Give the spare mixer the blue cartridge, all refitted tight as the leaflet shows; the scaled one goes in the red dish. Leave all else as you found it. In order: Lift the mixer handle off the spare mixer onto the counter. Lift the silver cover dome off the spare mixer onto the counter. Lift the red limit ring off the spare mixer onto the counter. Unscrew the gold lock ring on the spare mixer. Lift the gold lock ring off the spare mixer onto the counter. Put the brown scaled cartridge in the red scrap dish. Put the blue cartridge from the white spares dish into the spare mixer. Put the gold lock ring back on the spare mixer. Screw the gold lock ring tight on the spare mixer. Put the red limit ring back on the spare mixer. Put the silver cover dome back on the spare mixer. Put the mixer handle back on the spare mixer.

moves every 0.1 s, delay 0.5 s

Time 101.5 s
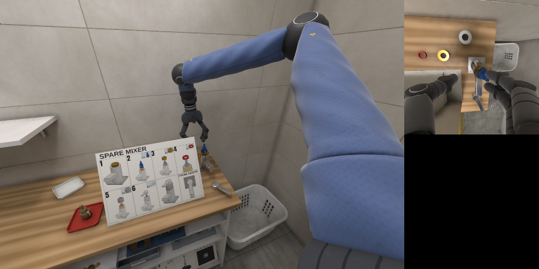C528 R487608424511599501595489529060t500458677i515540678m485540678e569489375

R479533498e489533515
R485529498500500502500e496534514
R493521499500500502500e500525510
R498512499e500513505
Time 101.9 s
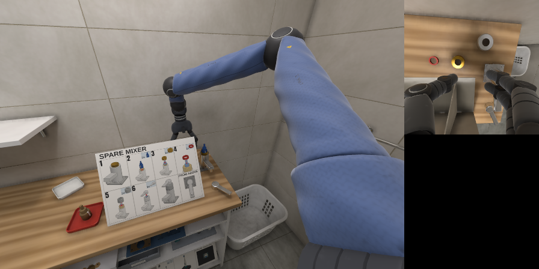C528 R472623423506600501594494532060t500458677i515540678m485540678e560498381

R500506498
R500503498
hold
hold
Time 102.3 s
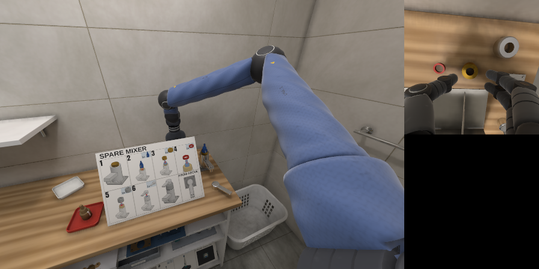C528 R465637423504600501594496533060t500458677i515540678m485540678e556509386

hold
hold
R499503499
R500509499
